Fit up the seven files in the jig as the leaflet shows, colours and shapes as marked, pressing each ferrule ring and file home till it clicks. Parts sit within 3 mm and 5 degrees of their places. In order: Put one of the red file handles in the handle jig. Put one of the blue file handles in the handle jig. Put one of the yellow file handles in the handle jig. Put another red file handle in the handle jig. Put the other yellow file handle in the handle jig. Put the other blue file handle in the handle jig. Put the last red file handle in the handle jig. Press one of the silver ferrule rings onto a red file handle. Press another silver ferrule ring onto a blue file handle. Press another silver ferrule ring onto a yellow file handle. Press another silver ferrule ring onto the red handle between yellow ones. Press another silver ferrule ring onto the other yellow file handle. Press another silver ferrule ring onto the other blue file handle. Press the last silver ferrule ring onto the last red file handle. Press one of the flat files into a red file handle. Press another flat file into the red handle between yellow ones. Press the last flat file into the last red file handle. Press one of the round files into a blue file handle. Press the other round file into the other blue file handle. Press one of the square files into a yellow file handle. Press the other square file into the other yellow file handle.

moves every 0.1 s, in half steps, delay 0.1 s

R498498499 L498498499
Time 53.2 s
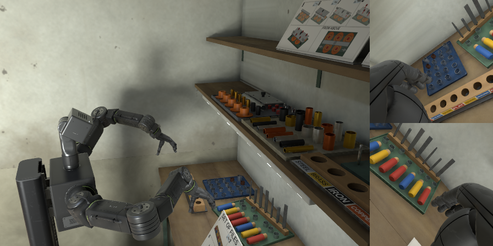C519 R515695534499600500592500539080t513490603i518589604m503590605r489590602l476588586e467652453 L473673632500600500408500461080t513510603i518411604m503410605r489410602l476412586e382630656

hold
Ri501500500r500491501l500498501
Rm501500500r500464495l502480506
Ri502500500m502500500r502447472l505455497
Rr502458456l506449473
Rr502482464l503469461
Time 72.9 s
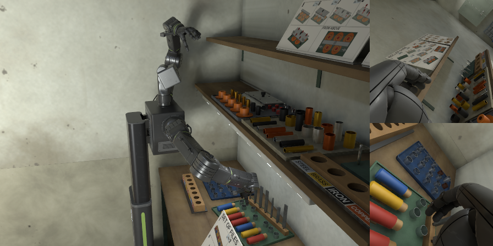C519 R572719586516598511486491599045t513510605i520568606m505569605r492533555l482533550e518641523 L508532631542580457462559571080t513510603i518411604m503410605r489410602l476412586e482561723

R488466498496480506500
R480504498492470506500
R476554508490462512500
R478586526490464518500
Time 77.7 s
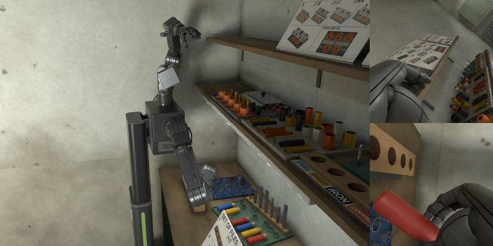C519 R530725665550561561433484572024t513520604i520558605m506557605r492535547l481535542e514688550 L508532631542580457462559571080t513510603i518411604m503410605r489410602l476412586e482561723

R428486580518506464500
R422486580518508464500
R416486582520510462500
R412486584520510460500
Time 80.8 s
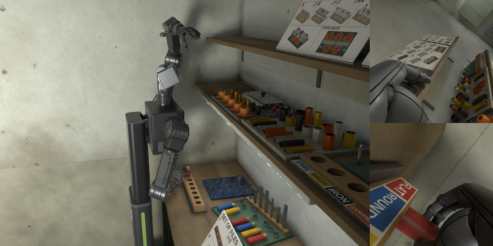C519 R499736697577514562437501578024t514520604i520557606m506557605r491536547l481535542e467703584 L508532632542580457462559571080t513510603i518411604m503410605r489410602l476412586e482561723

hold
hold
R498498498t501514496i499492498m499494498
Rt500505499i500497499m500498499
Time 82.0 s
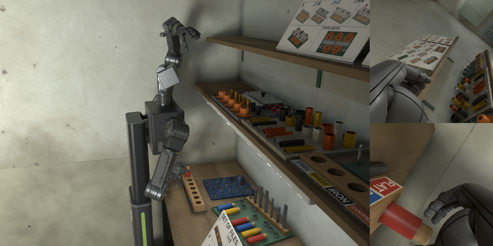C519 R497730694576526559439500579041t514512605i520567606m506566605r491535548l482534544e462701581 L508532632542580457462559571080t513510603i518411604m503410605r489410602l476412586e482561723

R540484416486498542500t499499500l500500503e536494426
R554498396488496544500r500500502
R564510384490494544500l500500501
R570518380490494544500r500500502
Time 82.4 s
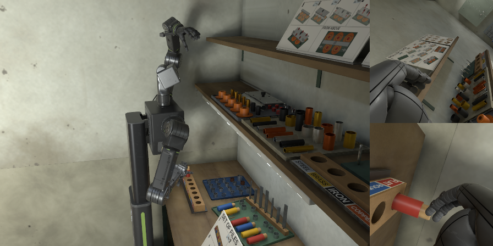C519 R502728683569546557439493579046t513510605i520569606m506568605r491534552l481534547e466699570 L507532632542579456462559571080t513510603i518411604m503410605r489410602l476412586e482561723

R576520384488496542500l500500501
R578520388486498540500r500500502l501500501
R582518394482500538500e620442416
R584516398478502538500e612436428
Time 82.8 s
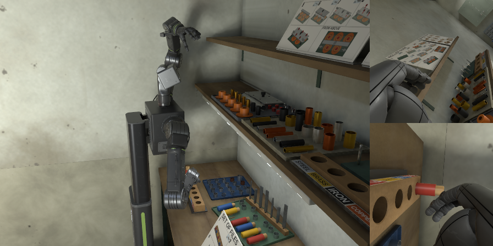C519 R515732661551566554440482578046t513510605i520569606m506568605r491534554l482533549e487695552 L508532631542580457462559571080t513510603i518411604m503410605r489410602l476412586e482561723

R588512404474504538500r500500501l500500501e598436444
R592508410468506536500
R592506416464508534500
R592504424462510532500
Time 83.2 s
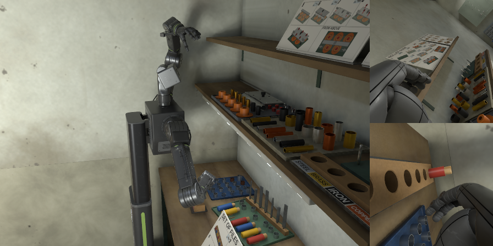C519 R529735645536583542446482582046t513510605i520569606m506568605r491534555l482533550e504684541 L508532631542580457462559571080t513510603i518411604m503410605r489410602l476412586e482561723

R590502430462512530500l500499500
R586502436460512530500
R582504442460510530500
R578506446460510530500
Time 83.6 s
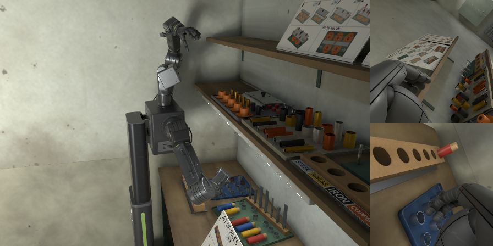C519 R544736632522595520454492588046t513510605i520569606m506568605r491534555l482533550e515678539 L508532631542580457462559571080t513510603i518411604m503410605r489410602l476412586e482561723

R570510452462510532500
R562514458464510532500
R546520468470508530500
R530522480476506526500
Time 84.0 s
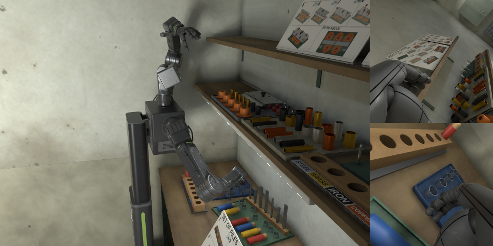C519 R555738623504600499459503591046t513510605i520569606m506568605r491534555l482532550e524677544 L508532631542580457462559571080t513510603i518411604m503410605r489410602l476412586e482561723

R514516490484504518500
hold
R500502500496502502500
hold
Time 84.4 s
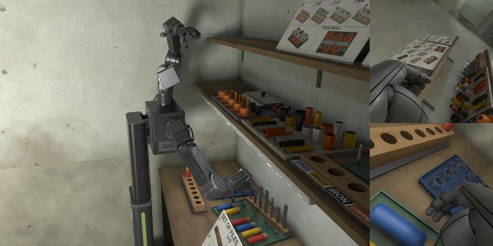C519 R558741621493599490461507592046t513510605i520569606m506568605r491534555l482532550e528679549 L508532631542580457462559571080t513510603i518411604m503410605r489410602l476412586e482561723

hold
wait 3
R496500502
hold
hold
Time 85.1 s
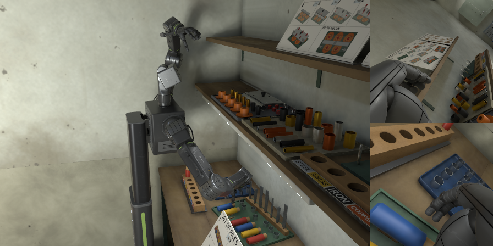C519 R558741621494599490461507592046t513510605i520569606m506568605r491534555l482532550e528679549 L508532631542580457462559571080t513510603i518411604m503410605r489410602l476412586e482561723

R496522500t500505500i500495500m500495500
R494544498500498500500
R494554498t500505500i500495500m500495501
R496546498t500504500i500494500m500496501
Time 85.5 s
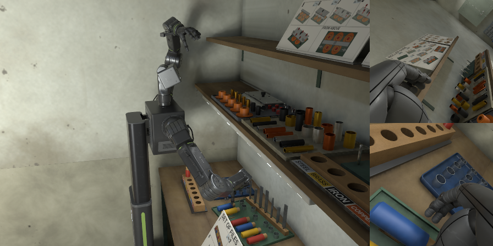C519 R557744621494599490461507592039t513513605i520565606m506565605r491534555l482532550e528680550 L508532631542580457462559571080t513510603i518411604m503410605r489410602l476412586e482561723

R496528500t500504500i500494500m500495500
Rt500504500i500494500m500494500
R498504500t500504500i500493500m500494500
Rt500505500i500499500m500494500
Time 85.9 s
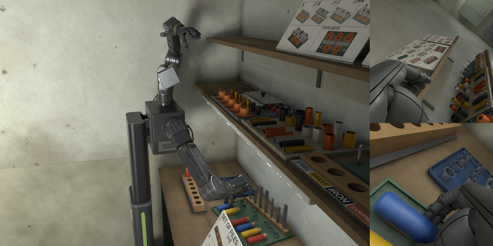C519 R557750621494599490460507592028t513518605i520559606m506559606r491534555l482532550e527682551 L508532631542580457462559571080t513510603i518411604m503410605r489410602l476412586e482561723

Rt500505499i500496499m500498499
Rt501512497i499493498m499496497r500500498l501501498
R498488498502500494500t501518495i499490497m499492496
R496466498508498486500t501518495i499490497r500500498
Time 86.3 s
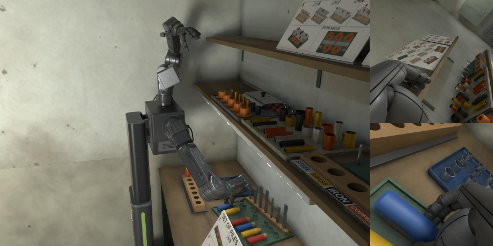C519 R557750621494599490460507592025t513519605i520558606m506557605r491534555l482533549e527682552 L508532631542580457462559571080t513510603i518411604m503410605r489410602l476412586e482561723

R494444500514496478500t501518495i499489497m500491497r500500498l501500498
R492428502520494468500r500500498
R484426508524492464500r500500498l500500498
R476432518526490460500r500500498l500500498
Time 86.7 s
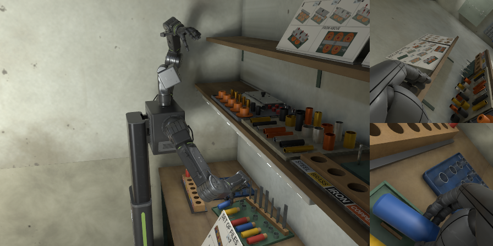C519 R557743621504600496459506591024t512520604i520557605m505557605r491534552l483533547e525679546 L508532631542580457462559571080t513510603i518411604m503410605r489410602l476412586e482561723

R464444534528488462500
R456456546528486462500r500500498l500500498
R448464558528484462500
R442472564526484462500t502519494r500501498l500501499
